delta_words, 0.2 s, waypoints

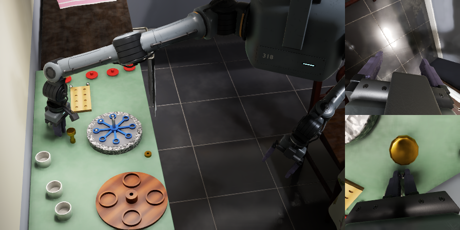R -425 1316 1340, -8 100 3, -44 0 -90, 14. L 396 1404 1242, -45 89 -12, -82 -35 46, 94. Base. Camera 2193, 0 68 74, 100 0 0

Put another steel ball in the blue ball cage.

R up 22 tipaway 0 close 5 L right 0 tipaway 0 B500500500
